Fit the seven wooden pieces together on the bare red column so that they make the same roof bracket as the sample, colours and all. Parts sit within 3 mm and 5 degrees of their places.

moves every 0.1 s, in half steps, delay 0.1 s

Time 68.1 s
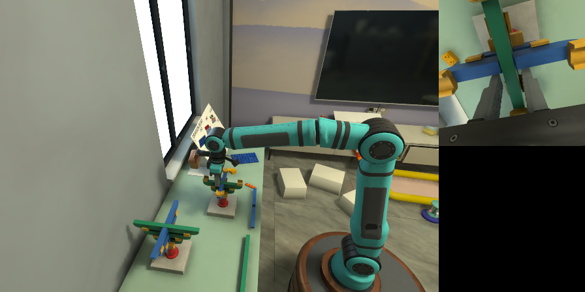C534 R497685450500600500480500402027

R522418500500520500500
R532440500500530500500
R540468500500540500500
R546486500500544500509
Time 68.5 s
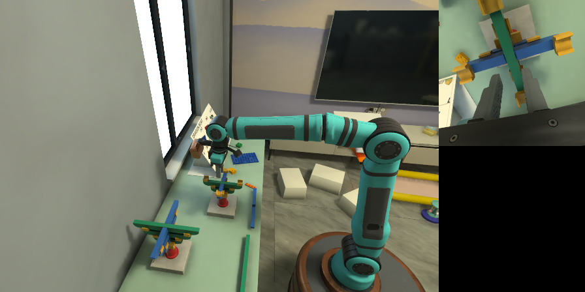C534 R501672450500600500467500406027

R548496500500546500500
R548496500500548500500
R548496500500548500500
R548498500500548500500
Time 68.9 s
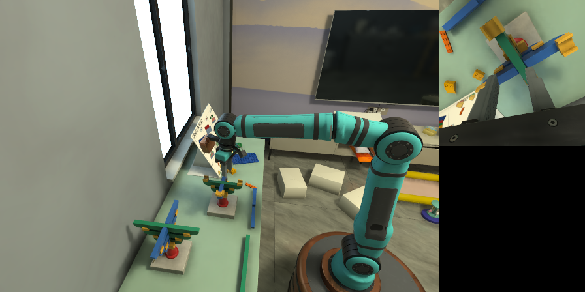C534 R509671450500600500442500419036

R550498500500548500500
R548498500500548500500
R548498500500546500500
R548498500500546500500
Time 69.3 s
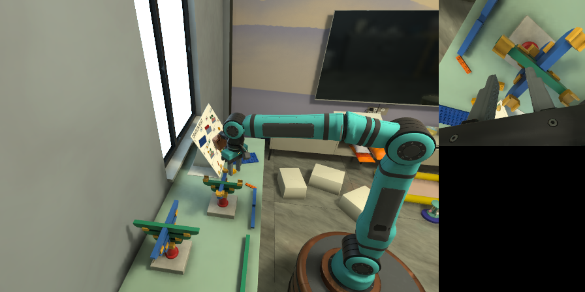C534 R516671450500600500423500437036

R548498500500548500500
R550496500500548500500
R548498500500548498500
R548498500500546498500
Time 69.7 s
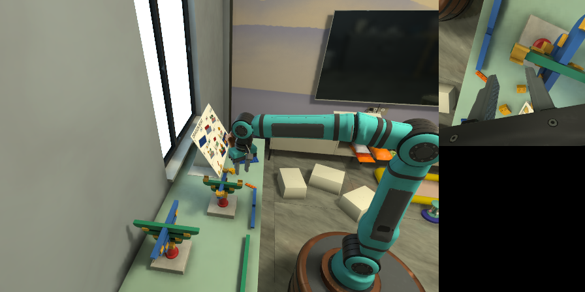C534 R525671450499600500406499465036

R548502498500546498500
R548508498502546500500
R548526500502546500500
R546548500500544500500
